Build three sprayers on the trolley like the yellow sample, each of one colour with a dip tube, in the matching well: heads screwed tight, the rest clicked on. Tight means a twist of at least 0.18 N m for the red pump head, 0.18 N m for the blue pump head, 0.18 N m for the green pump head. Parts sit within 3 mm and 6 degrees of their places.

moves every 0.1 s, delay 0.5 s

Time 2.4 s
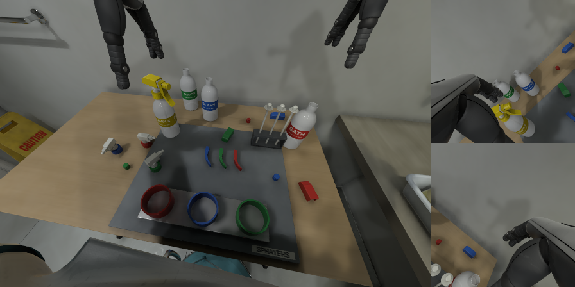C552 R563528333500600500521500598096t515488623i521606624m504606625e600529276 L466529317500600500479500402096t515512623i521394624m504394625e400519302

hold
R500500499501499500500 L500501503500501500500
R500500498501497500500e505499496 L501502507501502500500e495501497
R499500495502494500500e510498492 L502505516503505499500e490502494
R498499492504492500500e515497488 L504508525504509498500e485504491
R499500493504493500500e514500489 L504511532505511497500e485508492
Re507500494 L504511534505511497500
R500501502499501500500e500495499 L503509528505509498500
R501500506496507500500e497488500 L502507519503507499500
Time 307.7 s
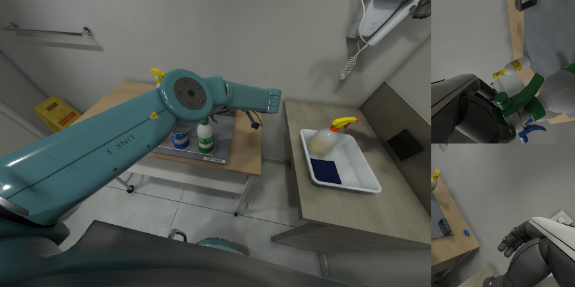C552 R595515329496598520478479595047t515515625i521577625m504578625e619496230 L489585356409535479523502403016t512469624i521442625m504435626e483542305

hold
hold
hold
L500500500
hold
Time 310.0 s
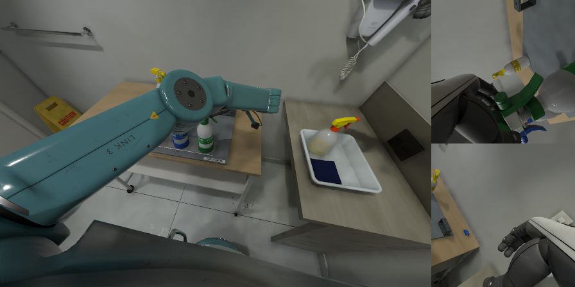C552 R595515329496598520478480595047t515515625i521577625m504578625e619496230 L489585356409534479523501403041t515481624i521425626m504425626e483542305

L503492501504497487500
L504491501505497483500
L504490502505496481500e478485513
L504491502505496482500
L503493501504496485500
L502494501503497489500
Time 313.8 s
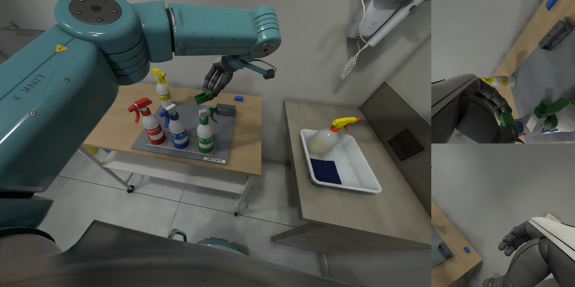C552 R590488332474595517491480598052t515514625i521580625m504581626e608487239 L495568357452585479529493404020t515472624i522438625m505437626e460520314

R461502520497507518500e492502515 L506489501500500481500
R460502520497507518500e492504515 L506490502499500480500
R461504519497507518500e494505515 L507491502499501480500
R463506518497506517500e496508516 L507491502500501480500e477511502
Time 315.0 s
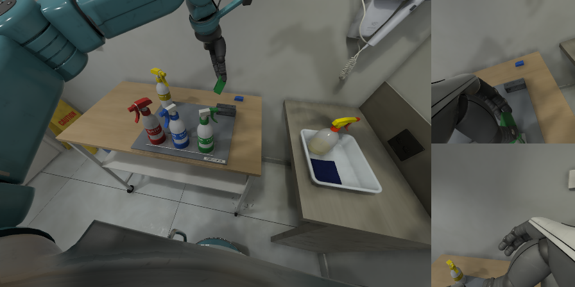C552 R545496354422559521527502596052t515514625i521580625m504581626e604494258 L505554359531592478510474404020t515472624i522438625m505437626e429521316

R494547501499502506500 L508493502500501480500
R488536503499502504500 L508493502500501481500
R484523504499501502500 L509493501500501481500
R486512504 L508493501500500480500e490517497
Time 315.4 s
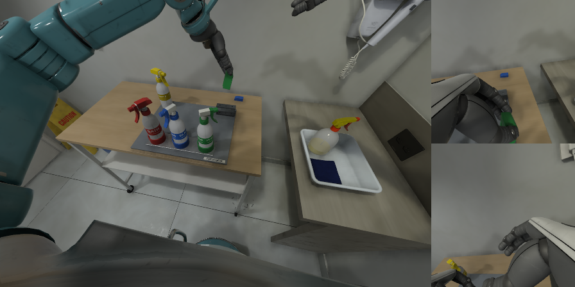C552 R544518354416548524531507595052t515514625i521580625m504581626e611501255 L510550359555580477501472404020t515472624i522438625m505437626e421527316

R492505503 L509493501500501480500e492517497
L509493502500501480500
L510493502500501481500
L509494501500501482500
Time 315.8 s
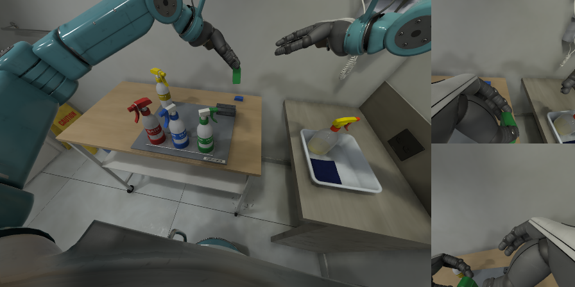C552 R540536355413542526533511594052t515514625i521580625m504581626e610501257 L514546360575562476492473404020t516472624i522438625m504437625e415534315

L508495501500501484500
L505497501500500489500
L503498501500500494500
L501499500499500497500
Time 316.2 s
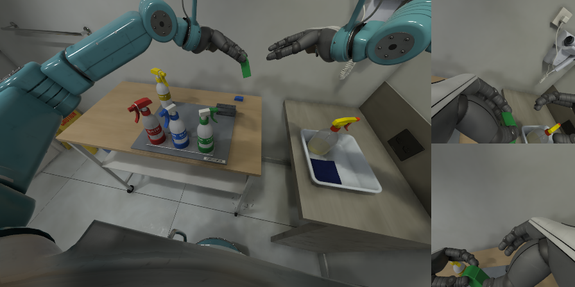C552 R538538356413542526533512594052t515514625i521580625m504581626e605496259 L518542361589539475484476404020t516472624i522438625m504437625e412542314

hold
L500500500500500500500
hold
hold
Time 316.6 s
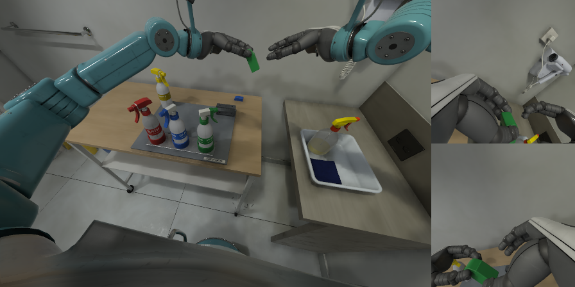C552 R538538356413542526533512594052t515514625i521580625m504581626e605496259 L521539361594521474479480404020t516472624i522438625m504437625e412549313

hold
hold
R500500499
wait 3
R495502501499500500500t500506500i500495500m500495500
R490505503e498505507
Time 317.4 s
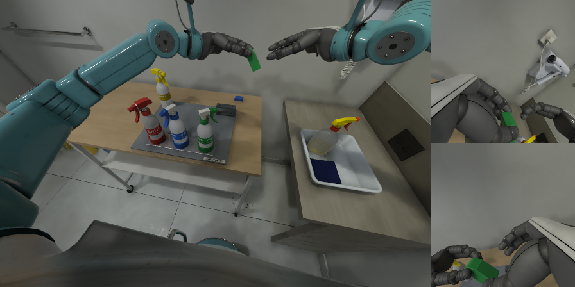C552 R538538356413542526533512594052t515514625i521580625m504581626e605496259 L521539361595519474478480405020t516472624i522438625m504437625e412550313

R484508505499499500500m500495500e503517513
R481510507499500501500t500505500i500495500m500495500e506526517
R483509506t500504500i500495500m500495500e503522515
R487506504t500504500m500495500e501516511
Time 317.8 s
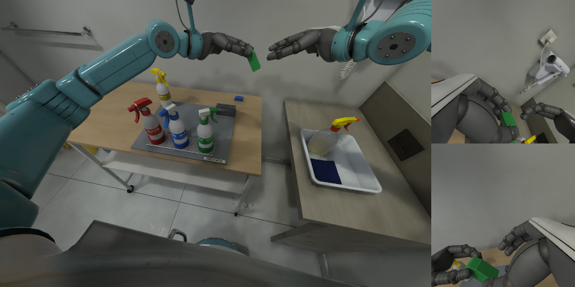C552 R538538355413542526533512594052t515514625i521580625m504581626e604496259 L521539361595519474478480405020t516472624i522438625m504437625e412550313

R492502502t500505500i500496500m500495500
Rt500505500i500496500m500495500
Rt500505500i500496500m500495500
Rt500505500i500496500m500495500
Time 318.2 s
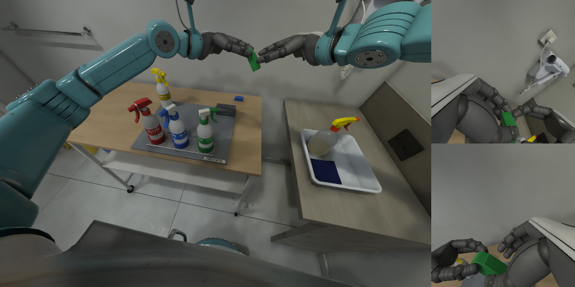C552 R531541357412542524533514593039t515520625i521574625m504574626e604501264 L521539361595519474478480405020t516472624i522438625m504437625e412550313

Rt499505500i500496501m500495500
Rt499503499i500496500m500499499
Rt500502499i500499500m500498499
Rt501508497i500496498m500496498
